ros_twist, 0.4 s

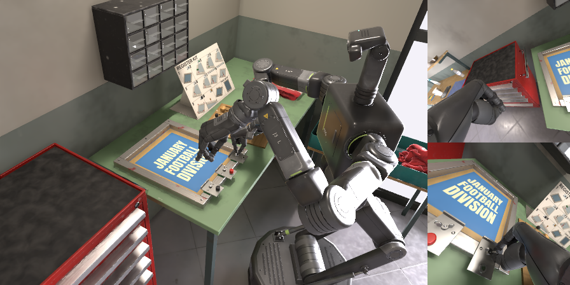R 387 -175 63, 0 0 -100, 85 -53 0, 0, tips 15 36 125, 17 50 125, 6 45 63, -10 43 56, -22 42 51. L 502 255 401, 0 0 -100, -100 0 0, 0, tips 13 -48 121, 21 -45 123, 5 -51 125, -12 -51 122, -28 -88 110. Base. Camera 515 948 975, -1 -79 -61, -100 -2 5

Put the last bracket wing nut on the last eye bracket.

right_twist: {linear: {x: 0.000, y: 0.001, z: -0.001}, angular: {x: 0.00, y: 0.00, z: 0.00}}
right_gripper: {position: 0.008}
right_thumb: {thumb_x: 0.000, thumb_y: -0.027, thumb_z: 0.002}
right_index: {index_x: -0.003, index_y: 0.032, index_z: 0.002}
right_middle: {middle_x: 0.000, middle_y: -0.001, middle_z: 0.010}
right_ring: {ring_x: 0.000, ring_y: -0.003, ring_z: 0.004}
right_little: {little_x: -0.001, little_y: -0.002, little_z: 0.006}
left_twist: {linear: {x: 0.000, y: 0.000, z: 0.000}, angular: {x: 0.00, y: 0.00, z: 0.00}}
left_gripper: {position: 0.001}
left_thumb: {thumb_x: 0.000, thumb_y: 0.000, thumb_z: 0.000}
left_index: {index_x: 0.000, index_y: 0.000, index_z: 0.000}
left_middle: {middle_x: 0.000, middle_y: 0.000, middle_z: 0.000}
left_ring: {ring_x: 0.000, ring_y: 0.000, ring_z: 0.000}
left_little: {little_x: 0.000, little_y: 0.000, little_z: 0.000}
cmd_vel: {linear: {x: 0.000, y: 0.000}, angular: {z: 0.000}}
